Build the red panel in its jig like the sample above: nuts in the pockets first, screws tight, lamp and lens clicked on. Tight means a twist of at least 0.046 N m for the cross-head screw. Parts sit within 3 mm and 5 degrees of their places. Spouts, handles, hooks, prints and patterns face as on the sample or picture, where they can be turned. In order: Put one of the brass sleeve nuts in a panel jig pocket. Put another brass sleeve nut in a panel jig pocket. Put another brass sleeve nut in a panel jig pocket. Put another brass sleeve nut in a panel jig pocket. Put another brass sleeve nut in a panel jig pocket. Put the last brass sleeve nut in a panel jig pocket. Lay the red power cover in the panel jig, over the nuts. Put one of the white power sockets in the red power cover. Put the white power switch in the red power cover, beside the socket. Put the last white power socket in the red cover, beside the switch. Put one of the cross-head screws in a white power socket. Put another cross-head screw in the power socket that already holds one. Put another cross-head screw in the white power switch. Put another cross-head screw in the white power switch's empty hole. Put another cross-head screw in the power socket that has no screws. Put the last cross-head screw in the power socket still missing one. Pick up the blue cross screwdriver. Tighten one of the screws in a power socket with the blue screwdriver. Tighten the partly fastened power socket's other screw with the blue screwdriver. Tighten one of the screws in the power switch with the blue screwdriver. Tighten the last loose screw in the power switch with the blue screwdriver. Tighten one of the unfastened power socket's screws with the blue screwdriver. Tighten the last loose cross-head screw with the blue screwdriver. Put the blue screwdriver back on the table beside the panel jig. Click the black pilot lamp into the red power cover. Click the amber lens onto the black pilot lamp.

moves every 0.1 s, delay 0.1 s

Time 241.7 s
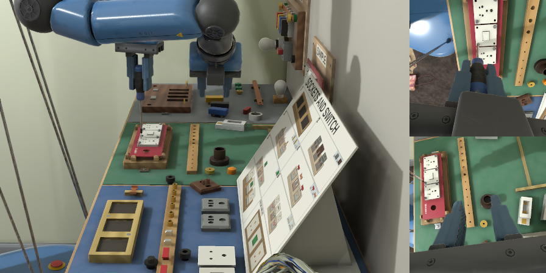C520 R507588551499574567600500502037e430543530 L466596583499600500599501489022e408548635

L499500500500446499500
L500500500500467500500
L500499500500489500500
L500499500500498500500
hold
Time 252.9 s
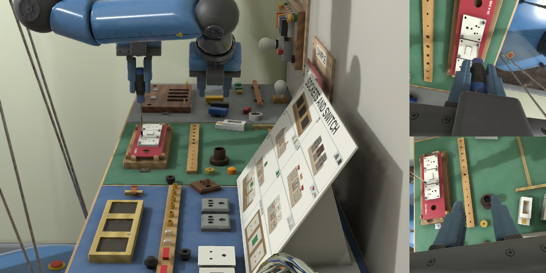C520 R507588551499574567600500502037e430543530 L467597582500600500400500496022e408548635

L499503500499520500500
L500503501499517500500
L500503500500512500500
L500500500500499500500
hold
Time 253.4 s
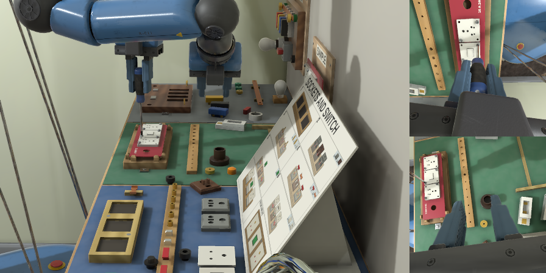C520 R507588551499574567600500502037e430543530 L466597582500600500402500521022e408548635

hold
hold
hold
L500500500500492499500
L500500500500484499500
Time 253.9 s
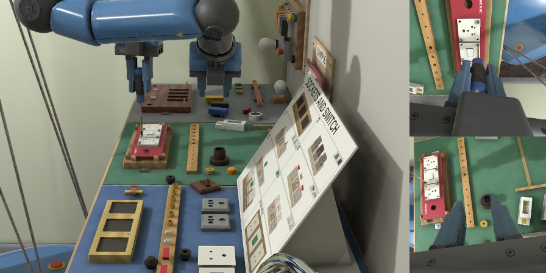C520 R507588551499574567600500502037e430543530 L466597582500600500401500515022e408548635

L500497500500489500500
L500493500500493500500
L501494500500477500500
L502497499500457500500
L504499499500449500500
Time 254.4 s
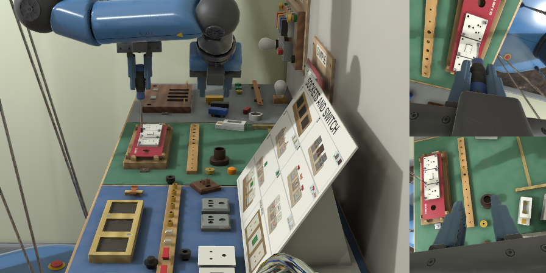C520 R508588551499574567600500502037e430543530 L467595582500600500403500477022e408548635

L506500498500448500500
L507500498500447500500
L508500498500447500500
L509500497500447500500
L509499497500447500500
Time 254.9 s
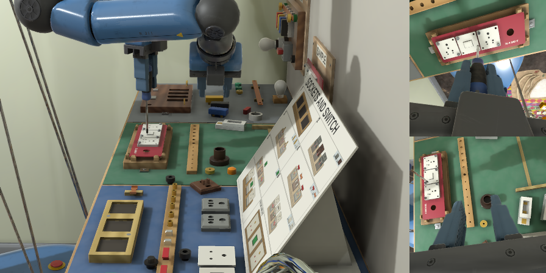C520 R508588551499574567600500502037e430543530 L471596581500600500467500405022e410547633

L508499498500448500500
L507499498500447500500
L507499498500447500500
L505500498500447500500
L503500499500447499500
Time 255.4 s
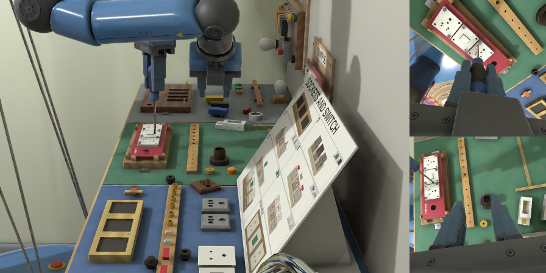C520 R507588551499574567600500502037e430543530 L475595580499600500563501423022e414546631

L502499499500448499500
L500499500500448500500
L499500500500451500500
L500504500500469500500
L500507500500492500500
